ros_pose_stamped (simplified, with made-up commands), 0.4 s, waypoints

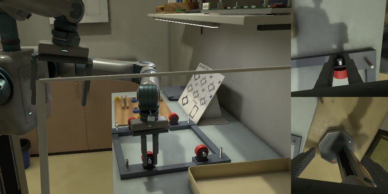R 334 -226 355, -21 0 -98, -85 -50 18, 128. L 566 -38 65, 0 1 -100, -93 -37 0, 26. Base. Camera 710 -953 594, -16 94 -29, 99 16 -3
right_pose: {position: {x: 0.3339, y: -0.2259, z: 0.3555}, orientation: {x: 0.862, y: -0.495, z: -0.090, w: 0.051}}
right_gripper: {position: 0.1280}
left_pose: {position: {x: 0.5660, y: -0.0383, z: 0.0645}, orientation: {x: -0.828, y: 0.561, z: 0.004, w: 0.002}}
left_gripper: {position: 0.0263}
base: {forward: 0.0000, left: 0.0000, turn_left: 0.000}

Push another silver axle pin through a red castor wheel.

right_pose: {position: {x: 0.3340, y: -0.2261, z: 0.3554}, orientation: {x: 0.862, y: -0.496, z: -0.089, w: 0.052}}
left_pose: {position: {x: 0.5652, y: -0.0185, z: 0.1218}, orientation: {x: -0.847, y: 0.532, z: 0.005, w: 0.002}}
